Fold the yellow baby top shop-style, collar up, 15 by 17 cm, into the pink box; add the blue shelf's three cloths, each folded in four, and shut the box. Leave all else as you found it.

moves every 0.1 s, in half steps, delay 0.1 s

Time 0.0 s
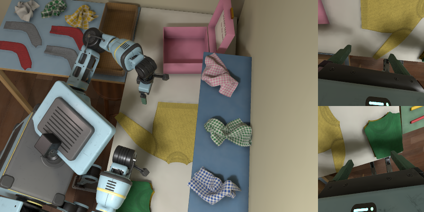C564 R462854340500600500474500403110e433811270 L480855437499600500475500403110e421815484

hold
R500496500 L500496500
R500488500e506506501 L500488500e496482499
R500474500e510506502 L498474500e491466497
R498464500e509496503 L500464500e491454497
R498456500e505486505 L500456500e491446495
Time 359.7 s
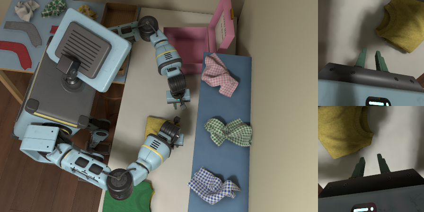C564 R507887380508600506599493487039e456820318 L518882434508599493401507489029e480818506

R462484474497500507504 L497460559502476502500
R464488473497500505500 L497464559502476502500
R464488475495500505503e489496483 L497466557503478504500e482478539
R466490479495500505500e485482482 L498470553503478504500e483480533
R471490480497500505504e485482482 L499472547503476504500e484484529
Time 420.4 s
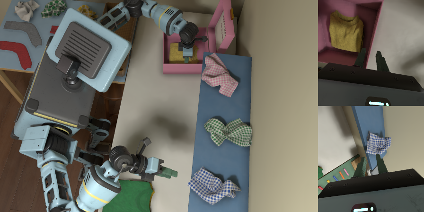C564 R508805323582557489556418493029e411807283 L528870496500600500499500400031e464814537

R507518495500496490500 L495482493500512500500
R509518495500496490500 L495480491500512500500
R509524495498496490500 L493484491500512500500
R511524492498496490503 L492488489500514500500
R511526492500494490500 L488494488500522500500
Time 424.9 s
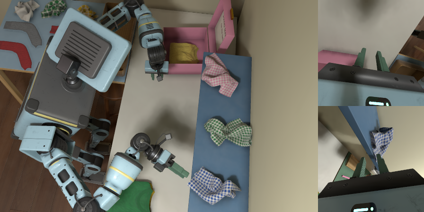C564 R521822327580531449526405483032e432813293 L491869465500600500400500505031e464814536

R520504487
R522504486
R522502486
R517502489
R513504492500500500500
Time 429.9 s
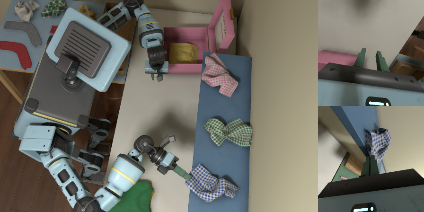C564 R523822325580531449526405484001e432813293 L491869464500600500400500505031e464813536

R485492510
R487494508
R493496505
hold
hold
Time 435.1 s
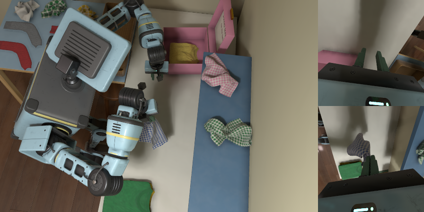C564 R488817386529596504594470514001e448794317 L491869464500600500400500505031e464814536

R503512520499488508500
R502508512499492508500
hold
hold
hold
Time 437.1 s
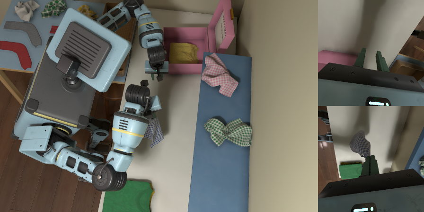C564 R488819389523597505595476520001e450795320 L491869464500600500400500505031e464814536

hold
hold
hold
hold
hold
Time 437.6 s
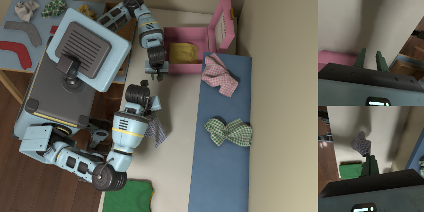C564 R488819389523597505595476520001e450795320 L491869464500600500400500505031e464814536

hold
hold
hold
hold
hold
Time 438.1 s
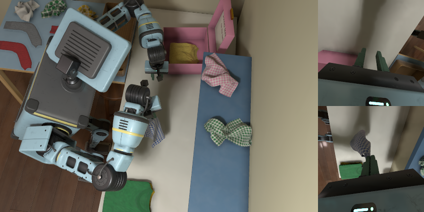C564 R488819389523597505595476520001e450795320 L491869464500600500400500505031e464814536

hold
hold
hold
hold
hold
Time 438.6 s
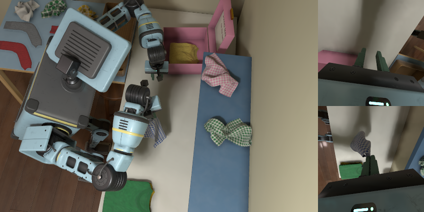C564 R488819389523597505595476520001e450795320 L491869464500600500400500505031e464814536

hold
hold
hold
hold
hold
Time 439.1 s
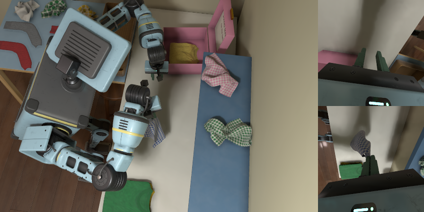C564 R488819389523597505595476520001e450795320 L491869464500600500400500505031e464814536

hold
hold
hold
hold
hold
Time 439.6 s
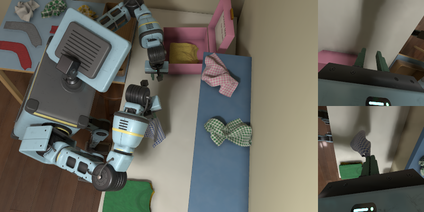C564 R488819389523597505595476520001e450795320 L491869464500600500400500505031e464814536

hold
hold
hold
hold
hold
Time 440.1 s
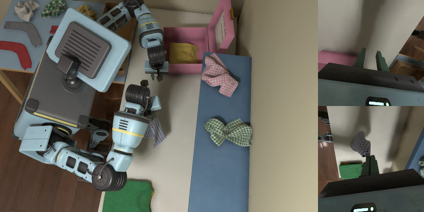C564 R488819389523597505595476520001e450795320 L491869464500600500400500505031e464814536

hold
hold
hold
hold
hold
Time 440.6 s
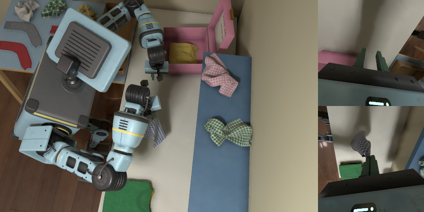C564 R488819389523597505595476520001e450795320 L491869464500600500400500505031e464814536

hold
hold
R500500500500502500500
R500500500502514502500e492484499 L499498496496498499500
R502500500505526503500e486472500 L498498490490496498500
R502498502505532503500 L496496486488494498500
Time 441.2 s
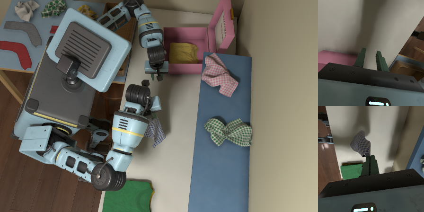C564 R489819389523597505596476513001e450794320 L491869464501600498400501504031e464814537

R502500502505534503500 L496496486486494498500
R504500501507534503500 L496496484486496498500
R504500499507534503500 L494496485488496498500e491500509
R504500499505534503500 L493496483488494498500e491496509
R504500501505536503500 L493496483488494498500
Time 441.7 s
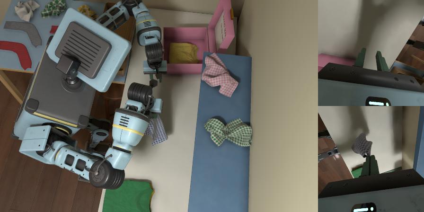C564 R490819389521598502596480479001e449791321 L489868459503599485400503498031e461815540

R504500501507536503500 L495494483488496498500
R504500501507534503500 L495494483488496498500
R504500501507534503500e497490505 L493494481486494498500
R504500501505534503500 L493494481486494498500
R504498501505534503500 L493494481488496498500
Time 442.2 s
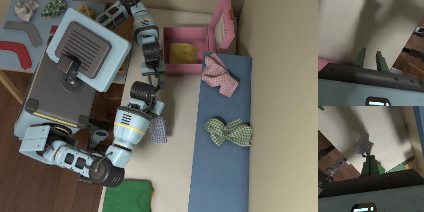C564 R491819389519598501585484451001e449789323 L488866455506596474400504493031e460815542

R504500499507534503500 L493494481488496500500
R504500499507534503500 L493494479488494500500
R504500501507534503500 L493492479488494498500
R502500502505534503500 L493492479487496496500
R502500502505534503500 L493492479486496498500
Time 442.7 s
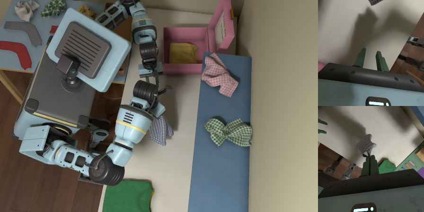C564 R492819390516599500563490423001e449788324 L486864449510592463401505487031e459817543

R502500502507534503500e497490505 L493492479486494498500
R504500501507534503500 L493492479488494498500
R504500499505534503500 L493492479488496498500
R502500502504534501500 L493492479488496498503
R502500502506536499500 L493492479488494498500
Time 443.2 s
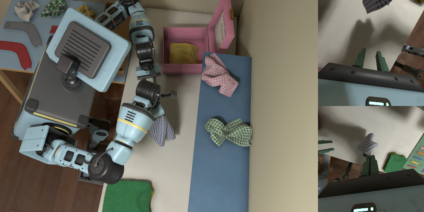C564 R493819390514599501536495407001e448786326 L484862443514587452402505482034e458818544

R502500502506536499500 L493494479488494498500
R504500499504534501500 L493494479486496498500
R504500501504534501500 L493492481486496498500
R504500501504534499500e494490503 L495492483488494498500e496498503
R502500502506534499500 L495492483488494498500
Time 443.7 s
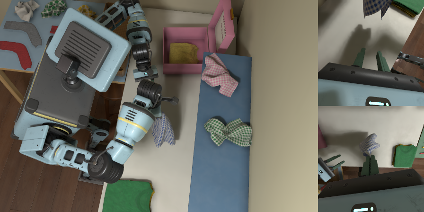C564 R494819390514599500504500400001e448785326 L482860438518580443403505476034e458819544

R502500500506534501500 L493492481488494498500
R502498500504534501500 L493494483488494498500
R502500502504534499500 L495494483488496498500
R502500502504534499500 L496492484486496498500
R502500502506534499500e494490503 L496492484486496498500
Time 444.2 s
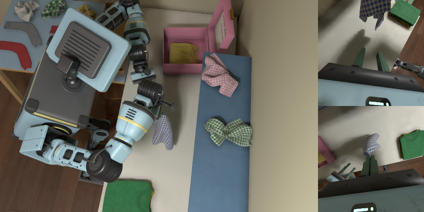C564 R494819390514599500476504403001e447783327 L481858433522574436404504471034e458820545

R502500502506534501500 L496494486488494498500
R502500500504534501500 L496494486488494498500
R502500500504536501500 L496494486488496498500
R502500502504536499500 L496494488488496498500
R502500502506534499500 L497494490488494498500
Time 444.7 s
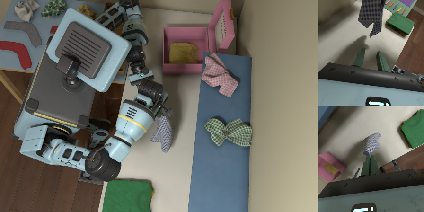C564 R495819391514599500443508418001e446781328 L480856430527564428406501466034e457823545

R502500500506534499500 L499496492488494498500
R502500500504532499500e492488503 L501496492488496498500
R500500500502520500500 L501498496492498499500
hold
hold
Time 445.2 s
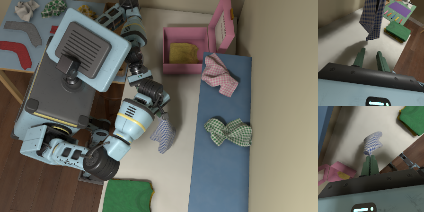C564 R495819391514599500427511433001e445780328 L480856428530558424407500462034e456826546

hold
hold
hold
hold
hold
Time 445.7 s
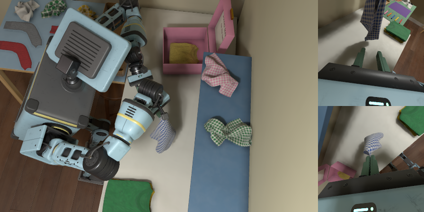C564 R495819391514599500427511433001e445780328 L480856428530558424407500463034e456826546

hold
hold
hold
hold
hold
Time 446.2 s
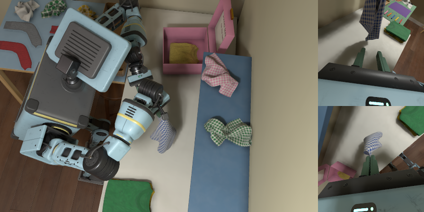C564 R495819391514599500427511433001e445780328 L480856428530558424407500463034e456826546

hold
hold
hold
hold
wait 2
L503498493498498498500
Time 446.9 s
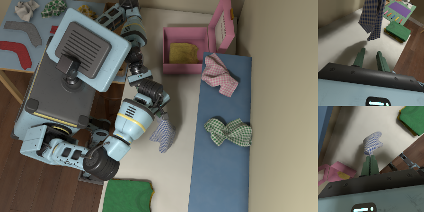C564 R495819391514599500427511433001e445780328 L480856428530558424407500463034e456826546

L506494487498498498497
L507494481498498498500
L511492478498498498500e519492481
L512492476496498499500
L514492474496498499500
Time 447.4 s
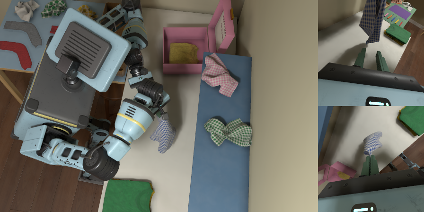C564 R495819391514599500427511432001e445780328 L482854424532556424408500461031e460826543

L514494472498496500500
L516492471498496498497
L516490471
L514490472498498498500
L514490472496498499500
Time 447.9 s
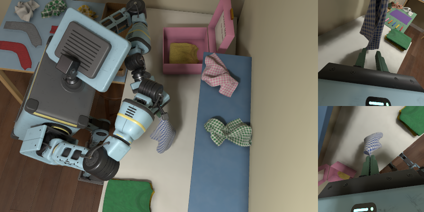C564 R495819391514599500427511433001e445780328 L486852417535554423409500459028e466826536

L514494474
L511494478498498498500
L511492480498496498496
L507494483
L506496487498498498500
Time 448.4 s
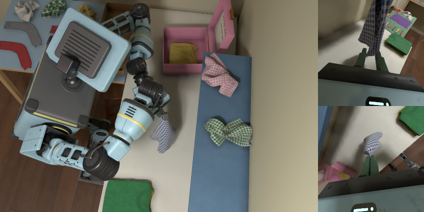C564 R495819391514599500427511433001e445779328 L489850410537551423410500456024e471826528

hold
L502500500
hold
hold
L501502496
L503504491
